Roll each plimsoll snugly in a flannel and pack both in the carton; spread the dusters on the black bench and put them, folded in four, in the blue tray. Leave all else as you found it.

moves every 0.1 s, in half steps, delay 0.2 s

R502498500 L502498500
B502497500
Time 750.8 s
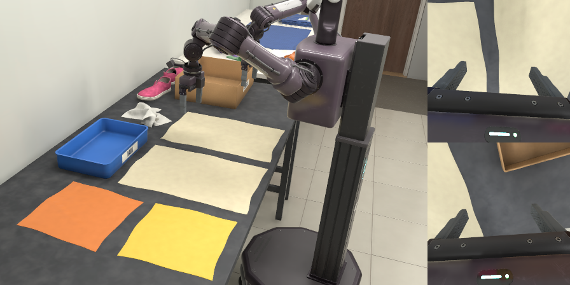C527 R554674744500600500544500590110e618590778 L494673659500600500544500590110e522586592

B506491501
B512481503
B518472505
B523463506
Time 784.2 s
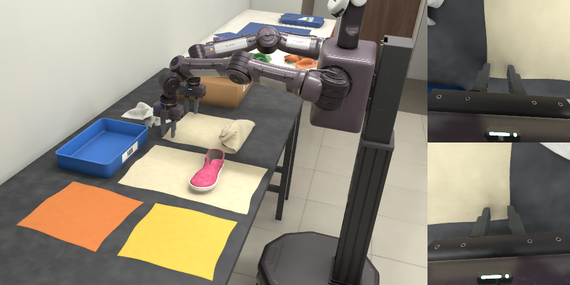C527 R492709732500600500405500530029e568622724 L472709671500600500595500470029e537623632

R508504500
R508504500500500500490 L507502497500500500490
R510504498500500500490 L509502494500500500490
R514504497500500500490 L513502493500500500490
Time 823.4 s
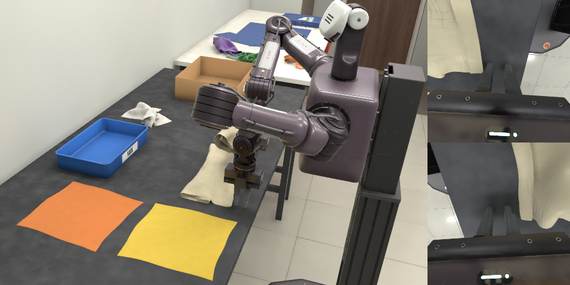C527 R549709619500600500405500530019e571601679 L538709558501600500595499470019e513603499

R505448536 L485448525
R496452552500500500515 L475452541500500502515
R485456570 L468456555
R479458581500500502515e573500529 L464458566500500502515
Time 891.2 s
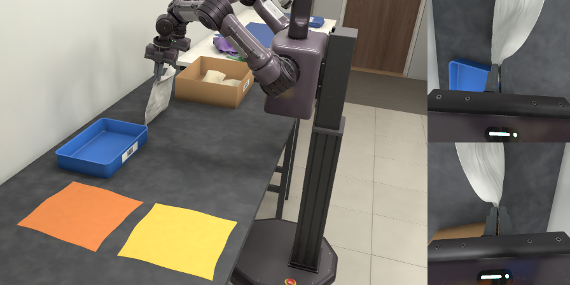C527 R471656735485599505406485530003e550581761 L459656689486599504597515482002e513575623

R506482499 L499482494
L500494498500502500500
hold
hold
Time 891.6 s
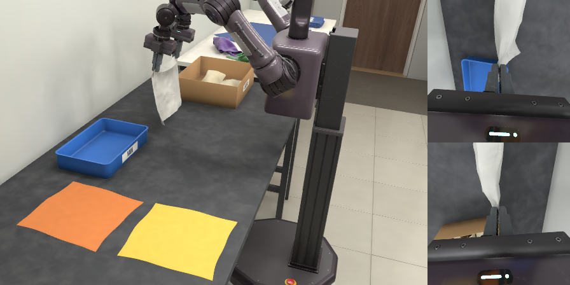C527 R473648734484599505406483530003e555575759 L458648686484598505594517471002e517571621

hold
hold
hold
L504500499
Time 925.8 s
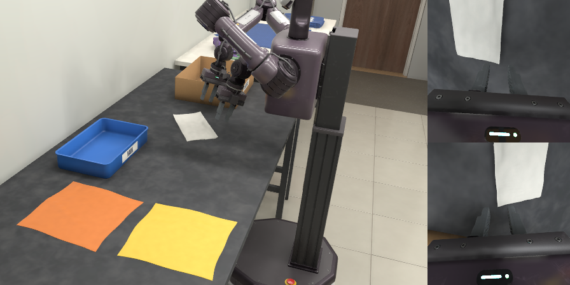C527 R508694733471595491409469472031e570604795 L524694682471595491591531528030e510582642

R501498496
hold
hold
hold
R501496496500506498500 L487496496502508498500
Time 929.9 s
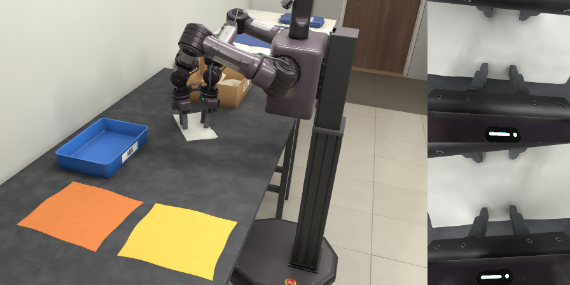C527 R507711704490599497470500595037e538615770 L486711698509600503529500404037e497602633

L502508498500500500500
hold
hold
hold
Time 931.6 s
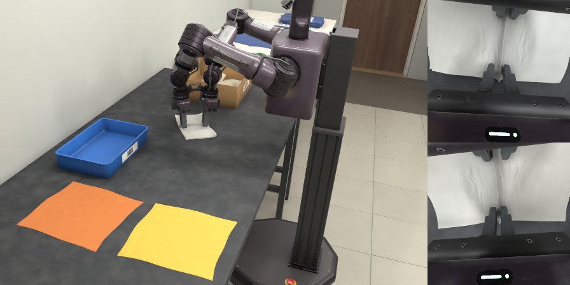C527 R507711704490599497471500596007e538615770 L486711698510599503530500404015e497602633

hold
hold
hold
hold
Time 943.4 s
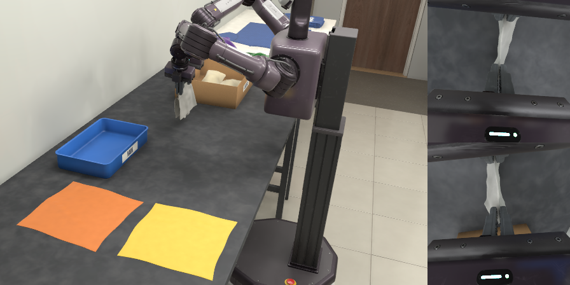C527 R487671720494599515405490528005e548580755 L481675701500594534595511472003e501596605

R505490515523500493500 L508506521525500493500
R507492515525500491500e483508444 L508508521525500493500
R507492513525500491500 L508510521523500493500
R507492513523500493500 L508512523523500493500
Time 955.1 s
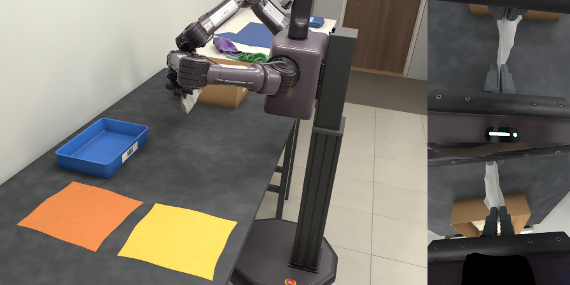C527 R489667727506586551403492525005e544578727 L484683714511573567597508475005e498616595

R493492493475500509500 L488478482475500509500e502452530
R491492494475500509500 L484480483475500507500
R489494494477500507500 L484478483475500507500
R487496494477498508500 L485478485475500509500
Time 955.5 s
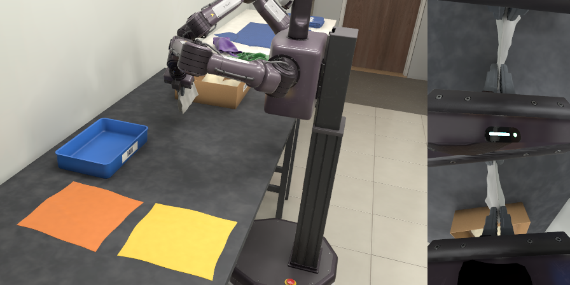C527 R487665725500594535404490526005e547575737 L481679709506584554596510474005e498607600

R485494495478498510500 L483478485478498510500
R483494495478498512500 L481478487478498514500
R481494496478500514500 L478478490478500514500
R479494498479500516500 L474478491478500514500
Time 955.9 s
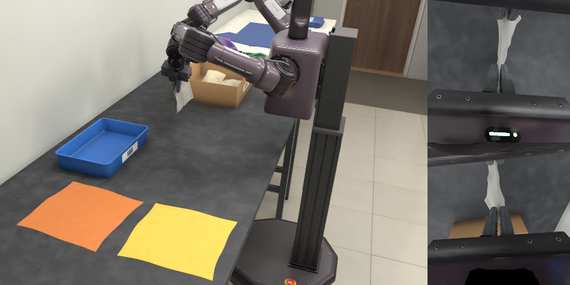C527 R483664724494598518404489527005e550575749 L477674706499592538596512473005e499599607

R477494496479498516500 L472478491481498516500
R475496497480498514500 L474478493481498516500
R479496498486498511500 L478482494484500511500
R487496498489500508500 L485486497489500508500
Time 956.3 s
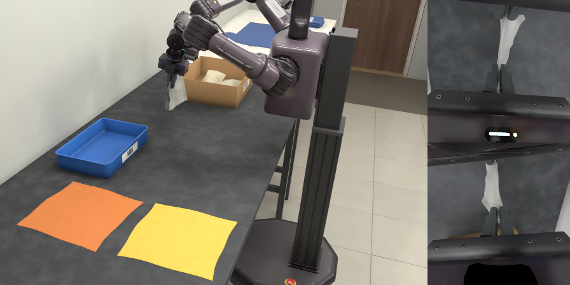C527 R478663723482598503406482529005e553578760 L471669704488597523594518471005e501591616

R495498497495500505500 L493492497
R500498498e500498498 L500496498
hold
hold
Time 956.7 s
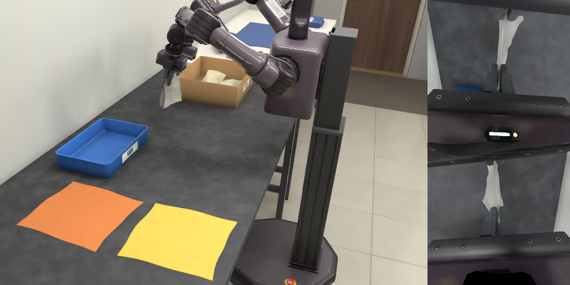C527 R475663723477597496407479530005e554580766 L468667704484597517593521470005e503588622

hold
hold
L502500500
R502498498 L502500498
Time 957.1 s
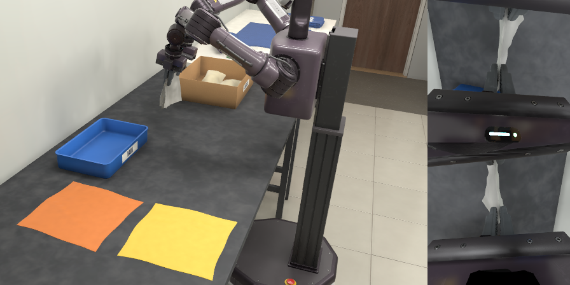C527 R475663723477597496407479530005e554579765 L468667703484597517593521470005e503588622

hold
hold
hold
hold
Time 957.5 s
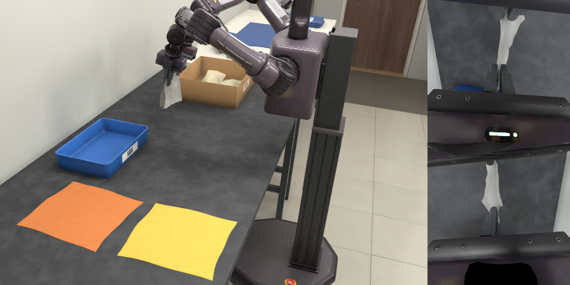C527 R475663723477597496407479530005e554579765 L468667703484597517593521470005e503588621

B501506500
B502516500
L499500496500500500500 B503527499
B503537499
B504546500
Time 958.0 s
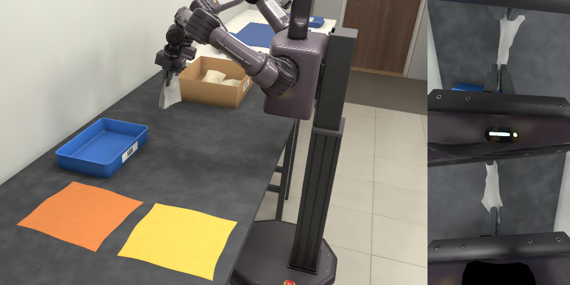C527 R474663722477597496407479530005e553580762 L467667702483597516593521470005e502588619

L503498493 B505553500
B506558499
L502498500 B506561498
B506561499
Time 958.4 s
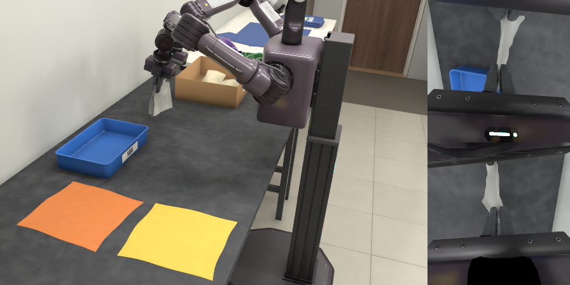C527 R465663700477597496407479530005e545579744 L458667680484597516593521470005e494588601

B506559499
B506556499
B506551499
B505544499
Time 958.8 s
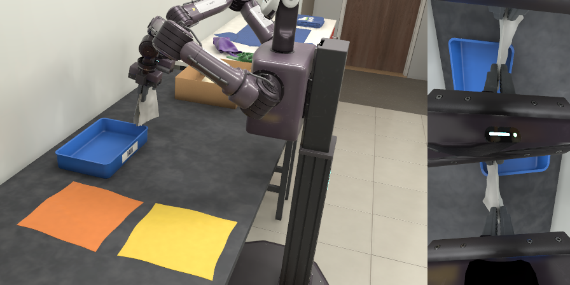C527 R454663675477597497407479530005e535579720 L447667656484597517593521470005e483588577

B503535499
B502525500
B501514500
hold
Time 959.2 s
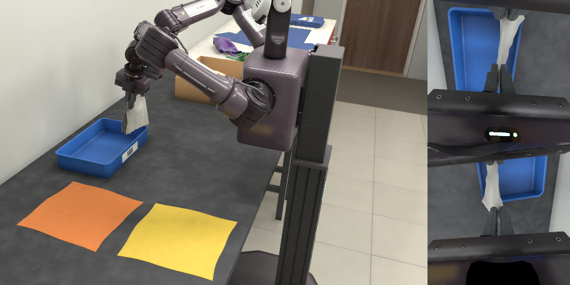C527 R447663659477597497407479530005e527579702 L439668639484597517593521469005e475588559

hold
hold
hold
hold
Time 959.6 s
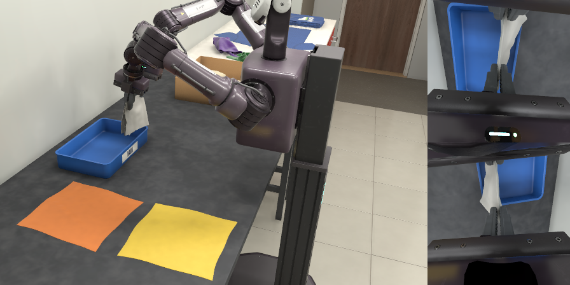C527 R447663658477597497407479531005e526579699 L439667638484597517593521469005e474588556

hold
hold
hold
hold
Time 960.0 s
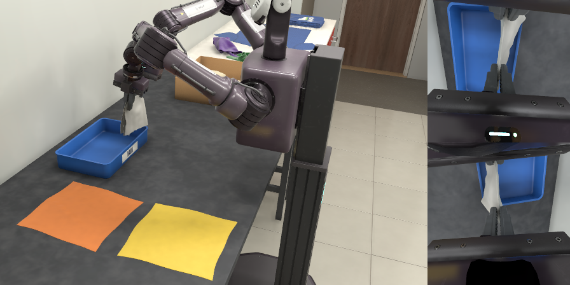C527 R446663657477597497407479530005e526579699 L439667637484597517593521469005e474588556

hold
hold
R475496507501500506500 L473496505501500506500
R444494515504500511500 L441494513504500511500
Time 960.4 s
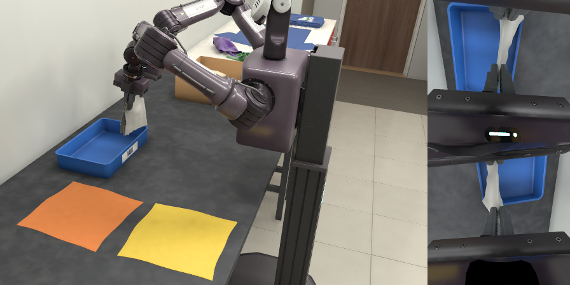C527 R446663657477597497407479530005e526579699 L439667638484597517593521469005e474588556

R419496522505498515500 L418494520505498515500
R405496526506498519500 L403494525505498517500
R406494528506500521500e468518470 L401494527506500521500e496512542
R410494528506500521500e468520470 L407494526506500521500
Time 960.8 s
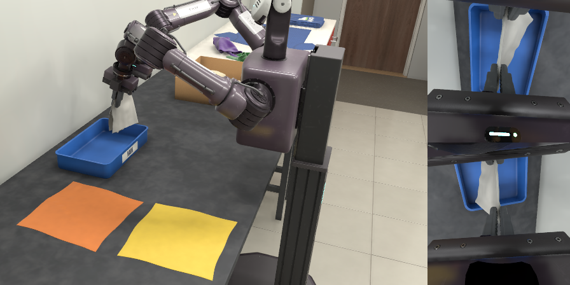C527 R433662661469595499409471529005e522581696 L425666641475595519591530471005e473589559

R412494527506500519500e461534475 L411494525506498519500
R412498529505500517500e455546476 L410498528505500517500
R416504528505500517500e457550476 L414504527505500515500
R425508525505500515500e461554477 L423506523505500515500
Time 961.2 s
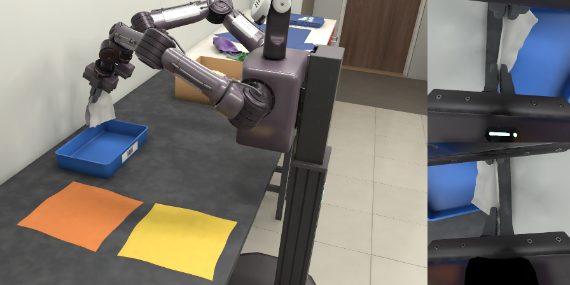C527 R412661667456590503414457528005e515586690 L404666647462590523586543473005e472592568

R447512518505500513500 L444510517505500513500
R468520512504500509500 L467518508504500509500
R483532507 L483532505501500506500
R493546503 L492546502
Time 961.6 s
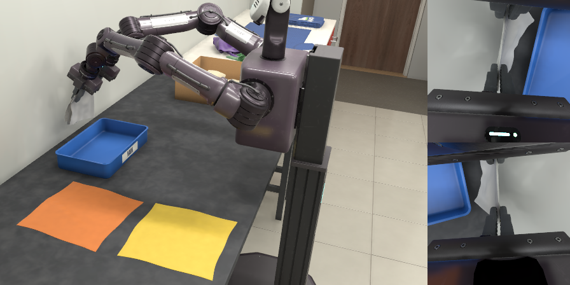C527 R397665672448585505418448526005e508595686 L388668652454585526582552474005e471599577

R500550502 L500550500
R511546496 L509546494500500498500
R531540490500500498500 L527538491499500496500
R546536487499500496500 L542532486
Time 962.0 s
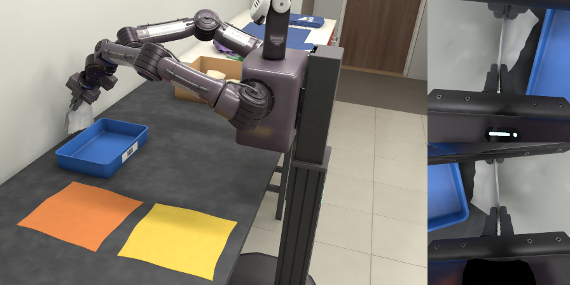C527 R395673673447584506419447525005e505601686 L386677653453584526581553474005e469605579

R552534486497500494500 L550530484499500496500
R552534486497500494500 L550530484499500494500
R552534486499500494500e507500515 L548528485499500494500e495500485
R552532484498500492500 L546526485497500494500e498498488
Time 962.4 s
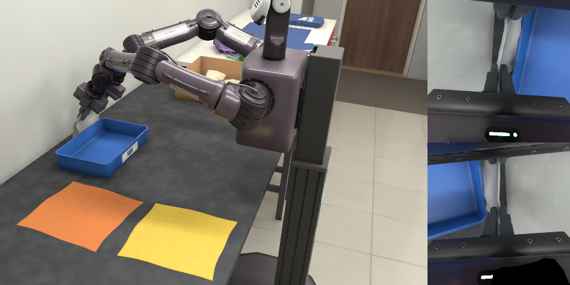C527 R404683670449586505418450526005e507602692 L395686650456586525582550474005e467606573

R544524487 L538518487497500494500e498500492
R533516492499500496500 L528512488
R518508497 L515504493500500498500
L506500497
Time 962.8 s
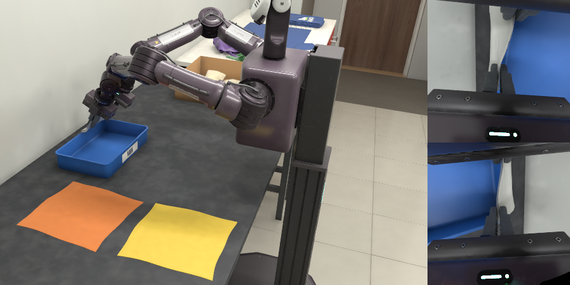C527 R414689666453588504416453527005e509601696 L403691648459588524584546473005e467605569

hold
hold
hold
hold
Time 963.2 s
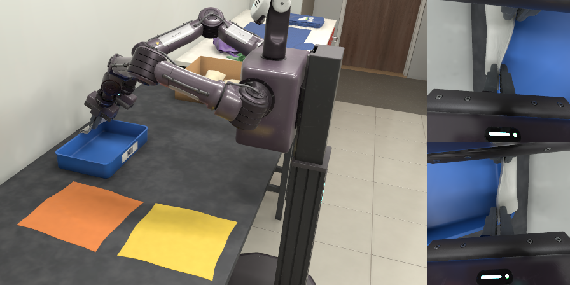C527 R415690666453588503415454527005e510601697 L405692647460588524585546473005e466604568

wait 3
R515502495 L513502493500498498500
R529506490500500498500 L526504489
R537510489499500496500 L536506485500500498500
R542514486499500496500 L540510484499500496500
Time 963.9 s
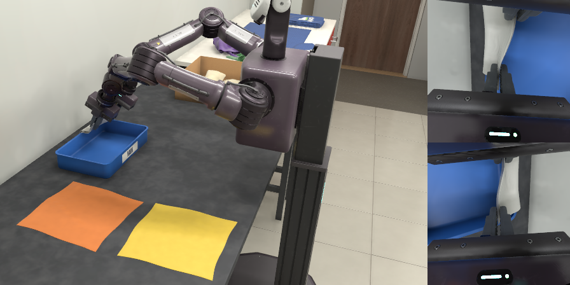C527 R417691665454589503415455527005e510601697 L406692647461589523585545473005e466604568

R542518486499500496500 L540514484
R540520488499500496500 L538516487498500498500
R539520490 L538518487497500496500
R537522491500500498500 L536520487e499504494
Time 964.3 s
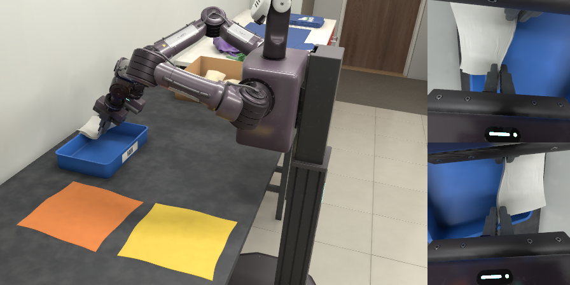C527 R425694662456590502414457527005e512601700 L415695644462590523586543473005e466604563

R533522492 L533522490500500498500e499504496
R527524493502502498500 L527522491
R523524493e493506493 L521522492
R519526494500500498500 L517524493
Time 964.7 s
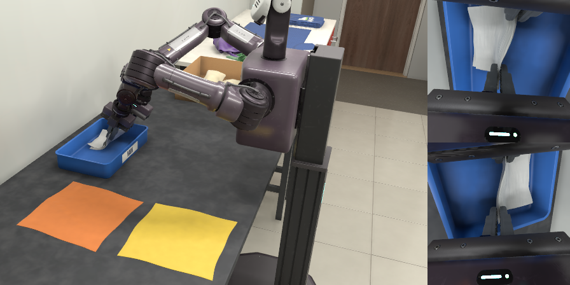C527 R432699660457590502413458528005e513603703 L422700641464591522587541472005e466604561

R516526497 L513524493
R512526500 L511524496
R508520500 L506518497
R506514499 L504512497
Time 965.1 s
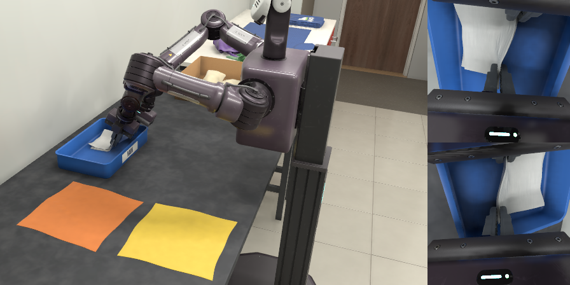C527 R436705659458591502413459528005e512604703 L425705640464591522587541472005e465607560

hold
R502502502
hold
hold
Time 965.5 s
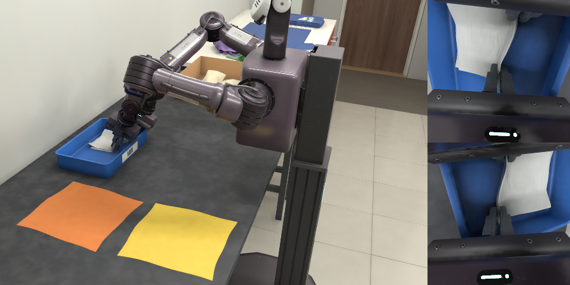C527 R436708659458591502413459528005e511606703 L426708640464591522587541472005e465608560

R502498502502500500510 L500498500500500500510
hold
L500498498
hold
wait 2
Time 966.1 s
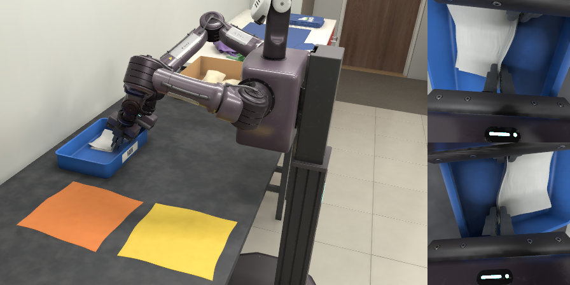C527 R436708659458591502413459528008e511606703 L425708640464591522587541472010e465608560

hold
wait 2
R502494500 L504494499
R506488497500500500503 L506488499500500500503
R509480496 L510480498
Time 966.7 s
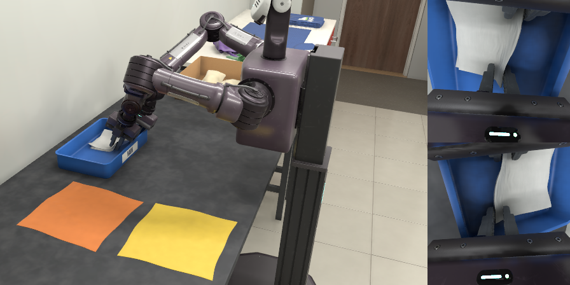C527 R436708659458591503413459528015e511606703 L425708640464591522587541472015e465608560

R513472495500500500504 L513472495500500500504
R516466497500500498500 L517466493500500498500
R518460497497500496508e513476502 L519460492499500496506e509476494
R520452498497500494500 L524452487497500493500
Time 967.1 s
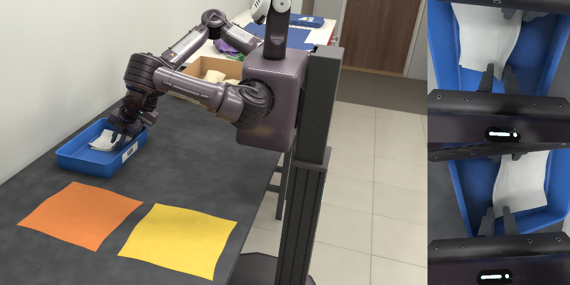C527 R438703659458591503413459528016e513604703 L427703639465591522587541472019e465606559

R523444502498500490505 L527444483496500491506
R525442505499500486500 L528442478493498487500
R528442507499502482507 L529444472491498483506
R532444516499502476500 L528442464486498480500
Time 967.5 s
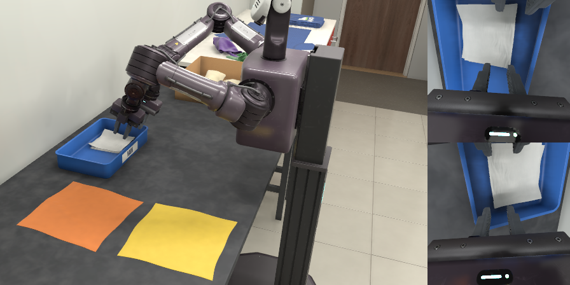C527 R442692659464593501411465528028e517598705 L432692636470593520589535472029e467600555

R535446522499502474503 L527446458486498478503
R530458521500502478500 L519456464488498482500
R521470514501500485500 L513470473491500487500e509480504
R512484508500500492500 L508484486495500495500
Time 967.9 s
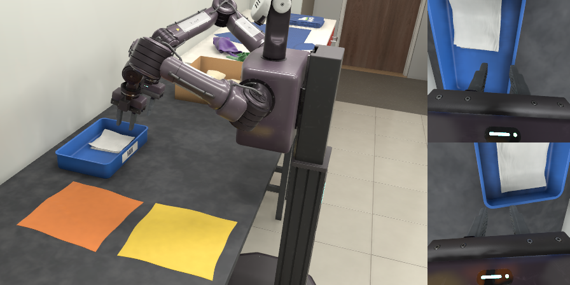C527 R449680662480598500407481530038e520592705 L438680628484598511594519471038e471594552

hold
L504500499
hold
hold
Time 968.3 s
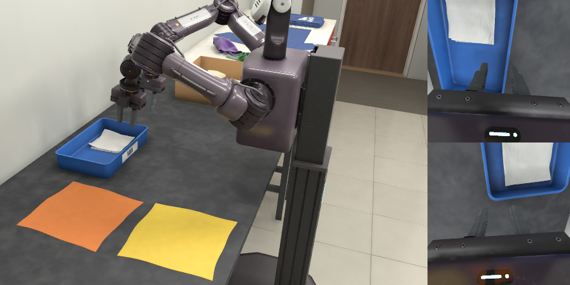C527 R451678664486599500406486530038e521590704 L439678626487599508594514470038e472590552

B500504500
B500512500
B500522500
B499530501
B499538501
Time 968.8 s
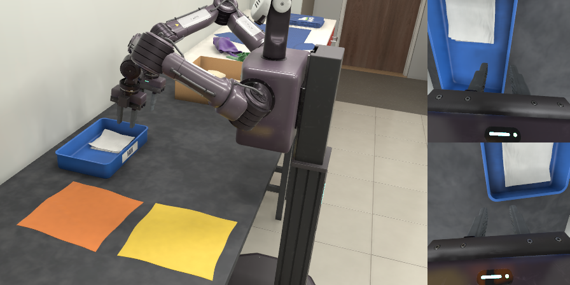C527 R451678663486599500406486530038e521590702 L439678625487599507594514470038e471590550

B499545501
B499551500
B499555500
B499560501
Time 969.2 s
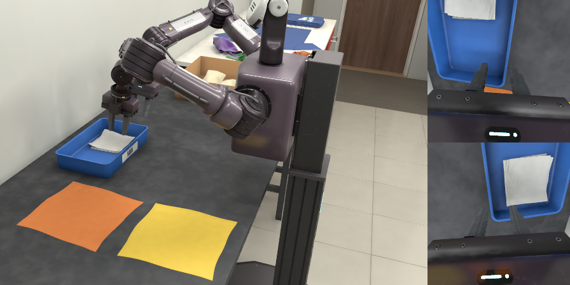C527 R446678646486599500406486530038e516590686 L434678608487599508594514470038e467590534

B499563501
B499564501
B499565501
B498565501
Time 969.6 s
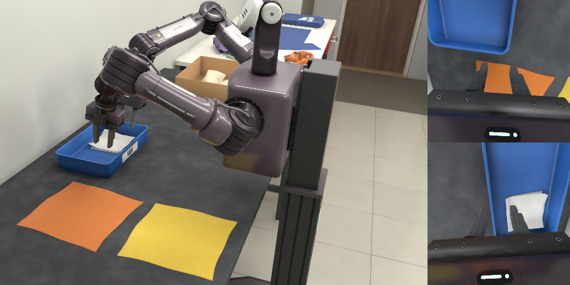C527 R438678621486599500406486530038e508590662 L426678583487599508594514470038e459590509

B498563500
B499559501
B499555501
B499550501
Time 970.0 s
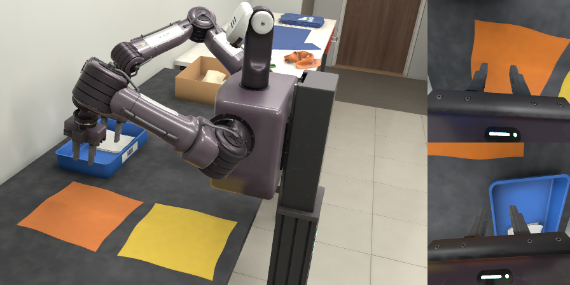C527 R430678593486599501405486530038e500590634 L418678555487599508595514471038e451590481

B499545500
B500538500
B500530500
B500521501
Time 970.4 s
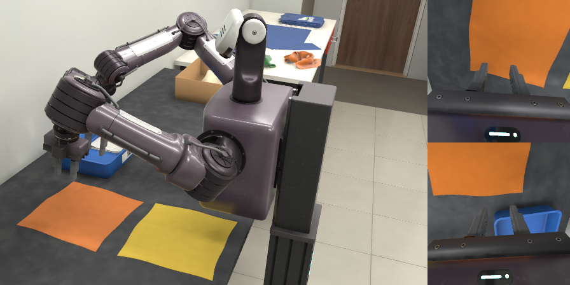C527 R423678571486599501405486529038e493590612 L411678533487599508595514471038e445591459

B499513500
hold
hold
hold
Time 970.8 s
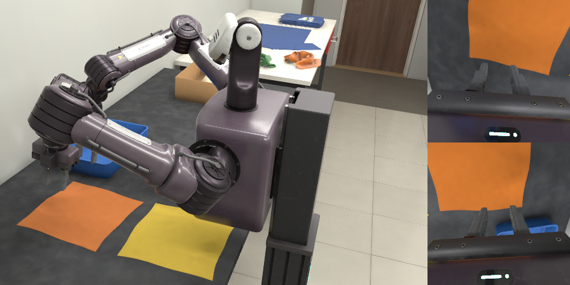C527 R420678561486599501405486529038e490590603 L408678523487599508595514471038e442590450

hold
R501500496
hold
hold
